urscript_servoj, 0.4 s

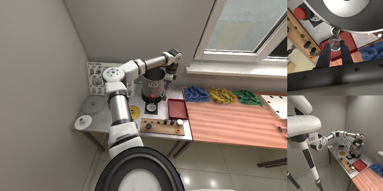R joints -19 95 92 83 85 89 -128, 783 -220 235, 0 1 -100, 90 -44 0, 23. Torso joints 673. Base. Camera 248 -7 743, 67 -5 -74, -8 -100 0
servoj([-0.3347, 1.6551, 1.6019, 1.4424, 1.4845, 1.5559, -2.2260])
rq_move(201)
set_torso([0.673])
set_base([0.000, 0.000, 0.0000])

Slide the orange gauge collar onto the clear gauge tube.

servoj([-0.3363, 1.6640, 1.5961, 1.4451, 1.4792, 1.5630, -2.2300])
